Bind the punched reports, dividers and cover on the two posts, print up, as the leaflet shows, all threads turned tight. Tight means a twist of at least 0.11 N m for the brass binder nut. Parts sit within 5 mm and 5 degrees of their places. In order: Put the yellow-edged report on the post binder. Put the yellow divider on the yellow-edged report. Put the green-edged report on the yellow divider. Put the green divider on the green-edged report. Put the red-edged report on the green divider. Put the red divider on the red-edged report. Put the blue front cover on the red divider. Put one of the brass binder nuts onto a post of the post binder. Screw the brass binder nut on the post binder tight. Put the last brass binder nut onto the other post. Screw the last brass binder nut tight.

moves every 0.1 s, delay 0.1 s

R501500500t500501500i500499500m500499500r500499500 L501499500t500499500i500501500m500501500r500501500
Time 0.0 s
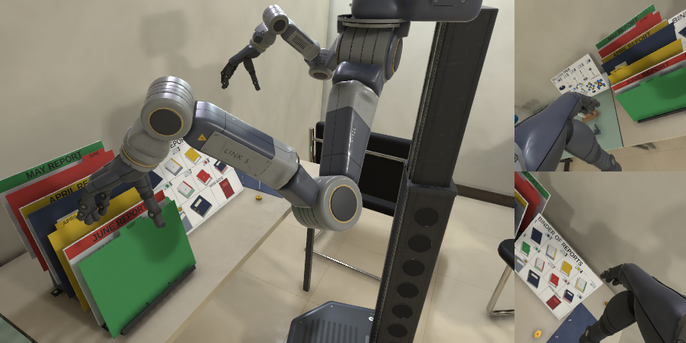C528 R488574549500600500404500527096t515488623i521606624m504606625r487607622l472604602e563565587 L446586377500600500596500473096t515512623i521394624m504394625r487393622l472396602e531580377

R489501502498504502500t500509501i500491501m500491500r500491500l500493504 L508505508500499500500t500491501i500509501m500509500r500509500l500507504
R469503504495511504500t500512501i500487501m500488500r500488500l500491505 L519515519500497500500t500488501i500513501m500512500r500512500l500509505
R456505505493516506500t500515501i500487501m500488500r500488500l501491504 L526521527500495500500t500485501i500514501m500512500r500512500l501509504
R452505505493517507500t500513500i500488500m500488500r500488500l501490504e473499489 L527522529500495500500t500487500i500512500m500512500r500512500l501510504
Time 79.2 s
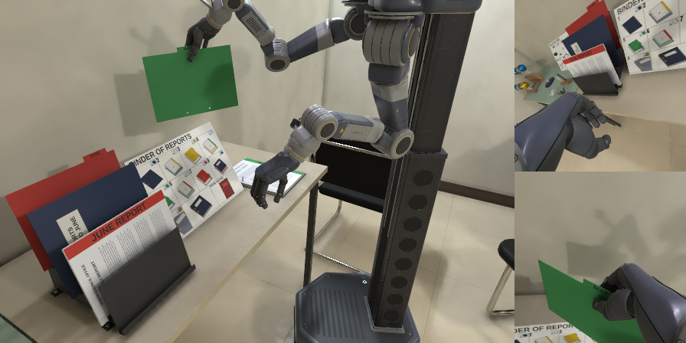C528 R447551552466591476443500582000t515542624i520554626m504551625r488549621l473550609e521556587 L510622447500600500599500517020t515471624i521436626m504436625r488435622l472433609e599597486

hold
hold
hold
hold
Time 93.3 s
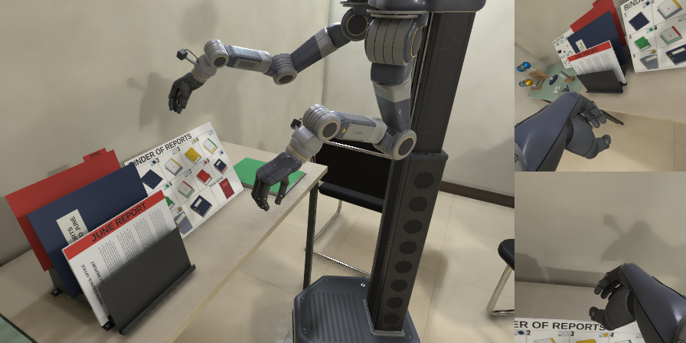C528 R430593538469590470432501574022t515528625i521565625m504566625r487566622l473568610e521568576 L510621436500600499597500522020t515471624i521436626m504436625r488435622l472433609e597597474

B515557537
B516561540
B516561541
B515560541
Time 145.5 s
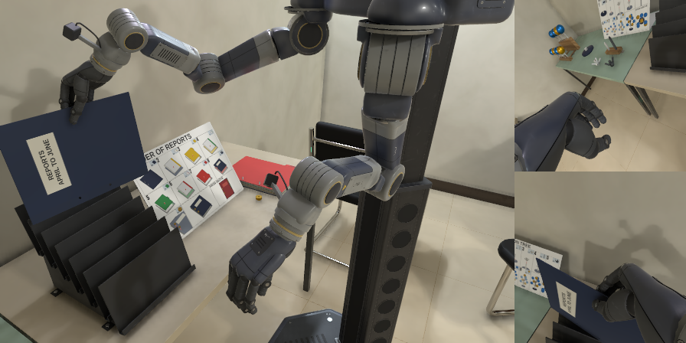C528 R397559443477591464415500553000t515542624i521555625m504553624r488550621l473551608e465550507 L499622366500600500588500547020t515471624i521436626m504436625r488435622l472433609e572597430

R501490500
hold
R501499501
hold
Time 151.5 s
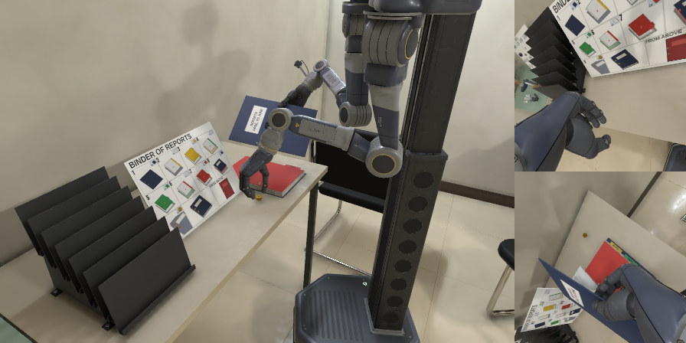C528 R526612604429517432477586546000t515541624i520554625m505553625r487549621l473552608e589601553 L501641489522597491597480513020t515471624i521436626m504436625r488435622l472433609e585602464

R502546510489506500500 L495519540499501493500
R501545510490506501500 L494519543499501493500
R500543510490506501500 L494518546498501493500
R499540509490505500500 L495519547498501494500
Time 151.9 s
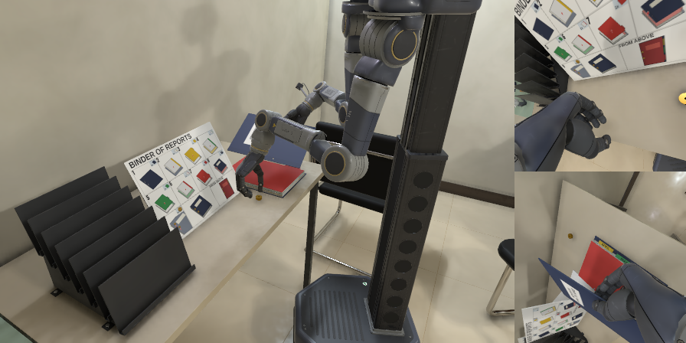C528 R526635609423505437480593531000t515541624i520554625m505553625r487550621l473552608e589602557 L498652508532594486594469513020t515471624i521436626m504436625r488435622l472433609e548596455

R498537507492504500500 L495520546499501494500
R497535505493504500500 L496521545499501493500
R496535504492504500500 L495520543498501493500
R497525503494503500500 L497514532499501496500
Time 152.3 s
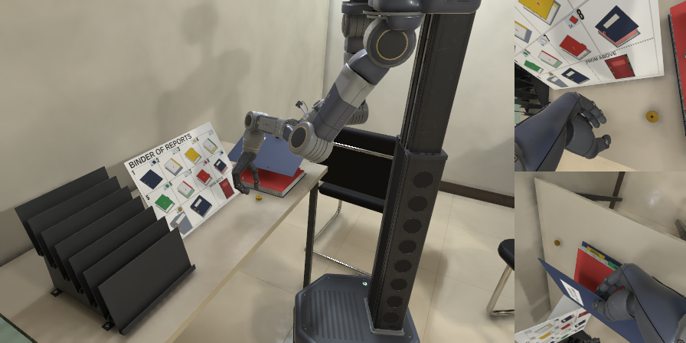C528 R524649612419498441481596522000t515541624i520554625m505553625r487550621l473552608e589603563 L496659526541590483591461513020t515471624i521436626m504436625r488435622l472433609e536590469

R500510501 L500506514
L501501500500500500500
Rt501521491m500497498
hold
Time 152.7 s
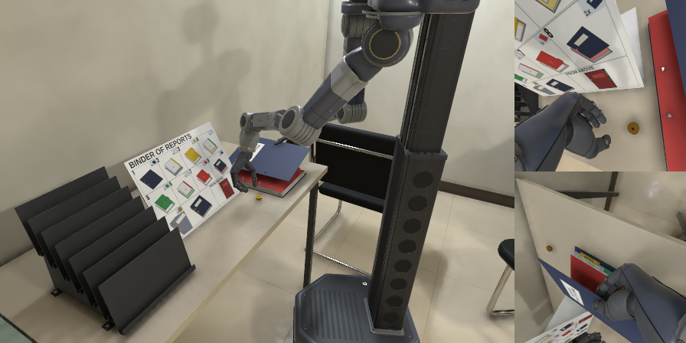C528 R523656613418495443482597517000t515541624i520554625m505553625r487550621l473552608e589603567 L494663535544588481590458513020t515471624i521436626m504436625r488435622l472433609e532585480

R500499500 L501500499
hold
R500500498
R496501491500502499500
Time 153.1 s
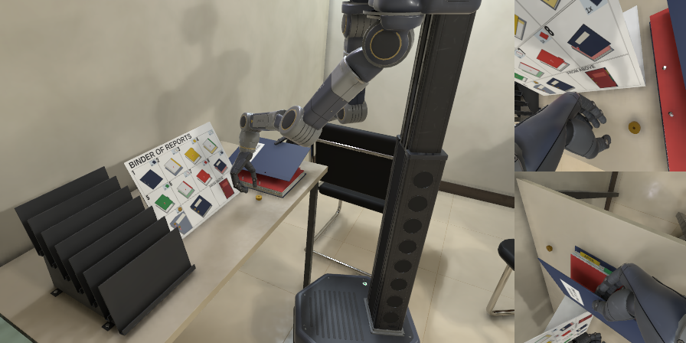C528 R523656613418495443482597517000t515541624i520554625m504553624r487550621l473552608e590603567 L494663534544588481590458513020t515471624i521436626m504436625r488435622l472433609e532585480

R492501485501503498500
R491502483502503497500
R492504486501502497500
R495505491500502499500
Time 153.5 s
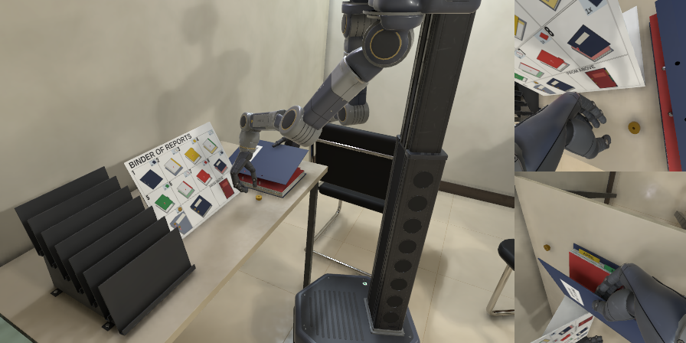C528 R520657608416499446487597520000t515541624i520554625m504553624r487550621l473552608e590602560 L494663534544588481590458513020t515471624i521436626m504436625r488435622l472433609e532585480

R498507496500501500500
R500508498
R500507498
R500503498500500500500
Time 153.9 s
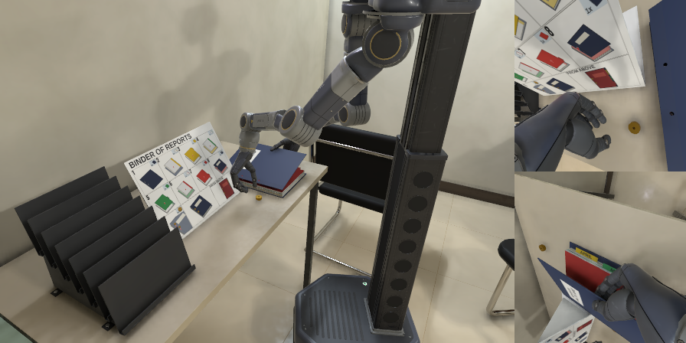C528 R518661606415500447488597520000t515541624i520554625m504553624r487550621l473552608e590602560 L494663534544588481590458513020t515471624i521436626m504436625r488435622l472433609e532585480

R501500499
hold
hold
R503499499
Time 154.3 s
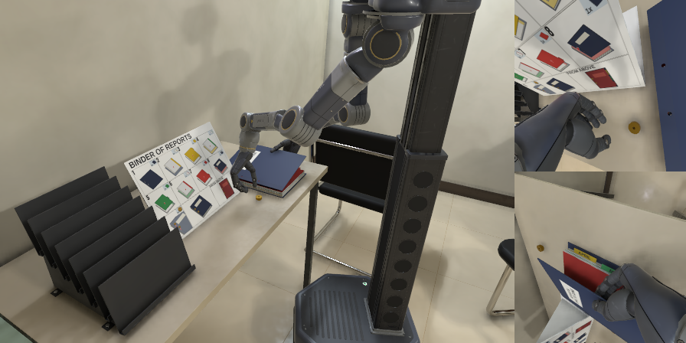C528 R518662606415500447488597520000t515541624i520554625m504553624r487550621l473552608e590602560 L494663534544588481590458513020t515471624i521436626m504436625r488435622l472433609e532585480

R504500499
R503500499
hold
hold
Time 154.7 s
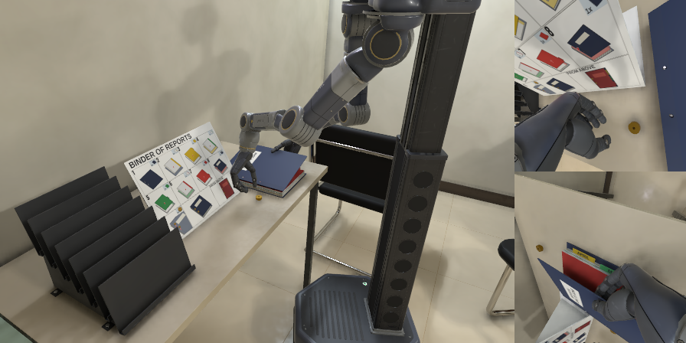C528 R519662606415500447488597520000t515541624i520554625m504553624r487550621l473552608e590602559 L494663534544588481590458513020t515471624i521436626m504436625r488435622l472433609e532585480

hold
R501500500501500500500
R500501499502500498500
R500501499504500496500
R501500499506500494500i500489496m500498500
R501500499508501493500
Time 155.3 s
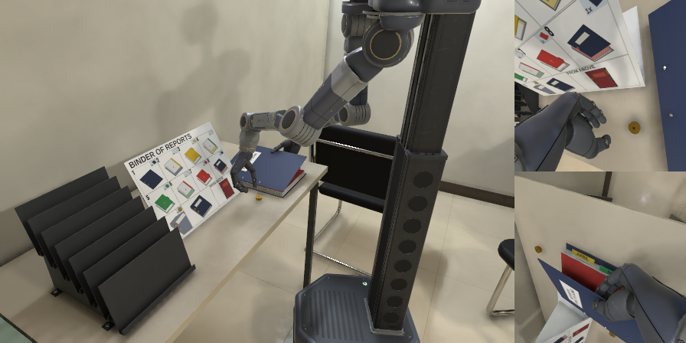C528 R519663606415505447491597524000t515541624i520554625m504553624r487550621l473552608e590602558 L494663534544588481590458513020t515471624i521436626m504436625r488435622l472433609e532585480

R501499499509501493500
R501499499509500493500
R501500499508500493500
R500500499508501493500t500515494i499491496r501498499e499498489
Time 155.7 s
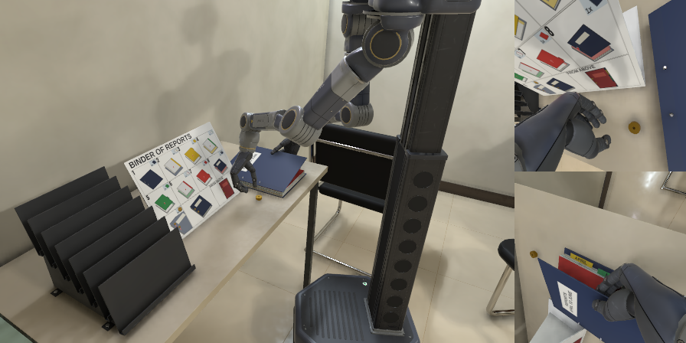C528 R519664606416520450501593536000t515542624i521555626m504553625r487549621l473552608e591601553 L494663534544588481590458513020t515471624i521436626m504436625r488435622l472433609e532585480

R500500499505501495500t500505499i500497499m500499500r500499500
R501499499t500499500i500501500m500501500r500501500l500501500
R501499499t500498500i500502500m500502500r500502500l500502500
Rt500497500i500503500m500504500r500504500l500504500
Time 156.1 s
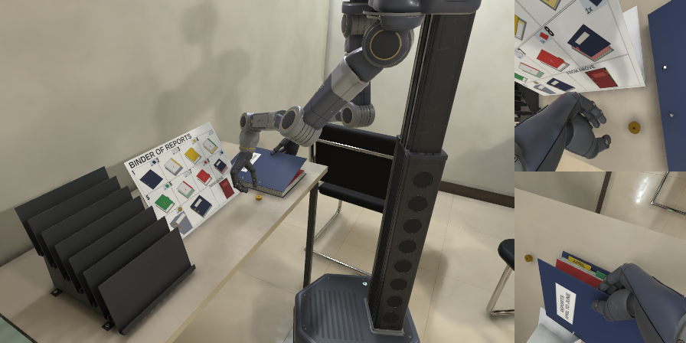C528 R519664606417530452508590543000t515541625i521557626m504554625r487550621l473552608e591601550 L494663534544588481590458513020t515471624i521436626m504436625r488435622l472433609e532585480

Rt499496500i500503500m500505500r500505500l500505500
Rt500492500i500506499m500507500r500508500l499507500
Rm500504500r500509500l500508501
Rt500496500i500503499
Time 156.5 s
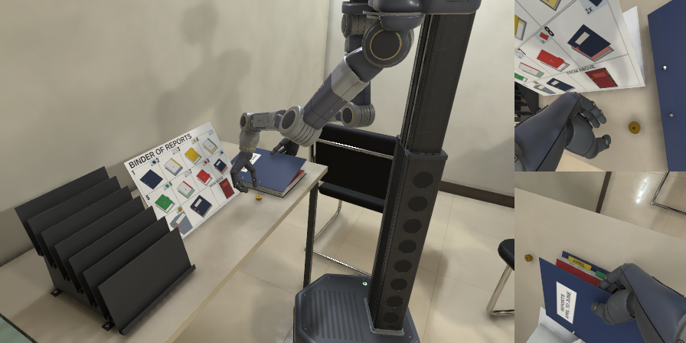C528 R519664606417530452508590543010t515536625i521562626m504560625r487556621l472558608e591601550 L494663534544588481590458513020t515471624i521436626m504436625r488435622l472433609e532585480

hold
R501499500501500500500
R502501501503500499500i500499500
R503503502505500497500i500498500
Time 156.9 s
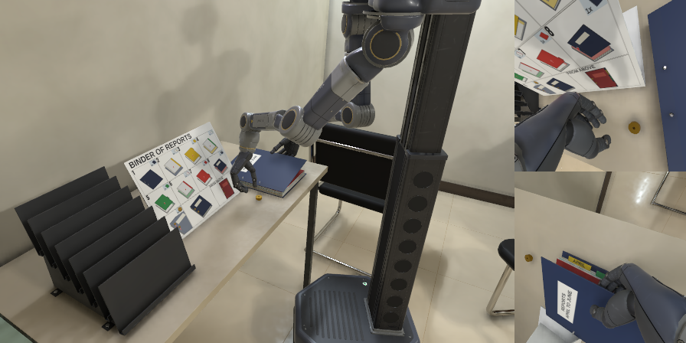C528 R519664606418531453508589544017t515532625i521566625m504562625r487562621l473564609e591601549 L494663534544588481590458513020t515471624i521436626m504436625r488435622l472433609e532585480

R503504503505500496500i500497500
R503504503505500497500
R502502501504500498500i500497500
hold
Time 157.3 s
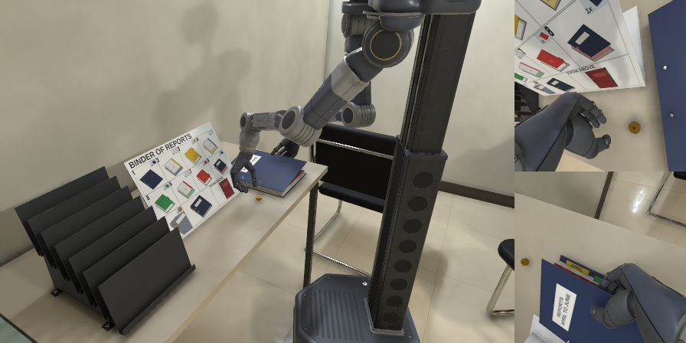C528 R520666608419537455512586550016t515532625i521564625m504562625r487563621l473564609e591600549 L494663534544588481590458513020t515471624i521436626m504436625r488435622l472433609e532585480

R501499499
Ri500498499
L501498496
R503501503505500497500 L503492482501500503500
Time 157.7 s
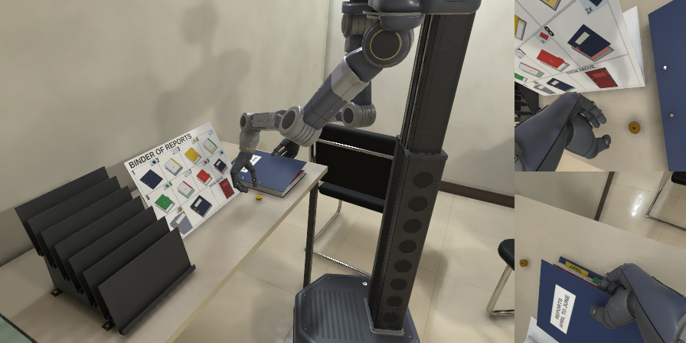C528 R520667608419539455512585551015t515532625i521563625m504562625r487563621l473564609e591600548 L494663534544588481590458513020t515471624i521436626m504436625r488435622l472433609e532585479

R505502506510500494500 L506485466502499505500
R507502507510500494500 L508481458503499506500
R508501508507500496500 L508480457503499506500
R509498512504500497500 L508480458503499506500e534517463
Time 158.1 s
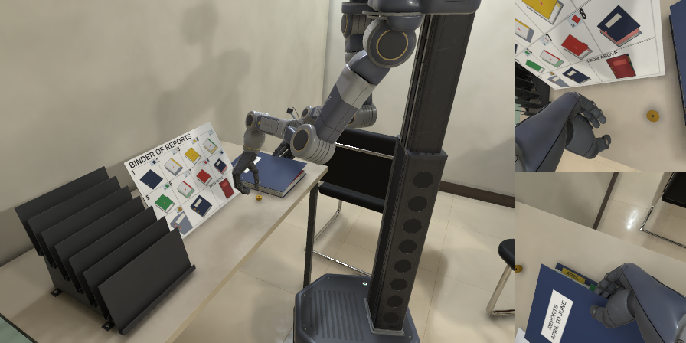C528 R522668611422549460518577561015t515532625i521562625m504562625r487563621l473564609e592600547 L497657520537591484593464513020t515471624i521436626m504436625r488435622l472433609e539592465

R510494515 L508481459502499506500e539515469
R512488518 L508481460502499505500
R512485519i500500501 L508482463502499505500
R509489512 L505489477
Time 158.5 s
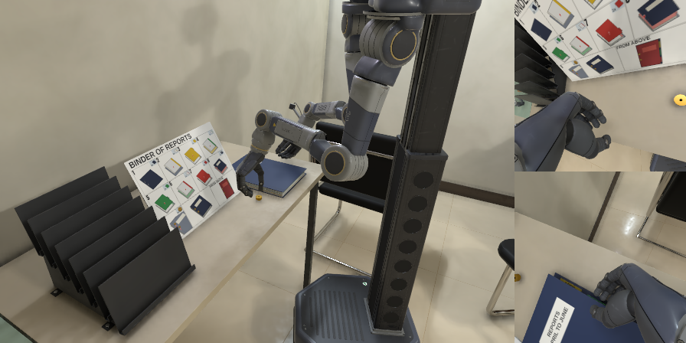C528 R526665618423552462519575563015t515532625i521562625m504562625r487563621l473564609e591601549 L500649503529595489595472513020t515471624i521436626m504436625r488435622l472433609e557599452

L502496492
hold
hold
R500500499501500500500 L501500499
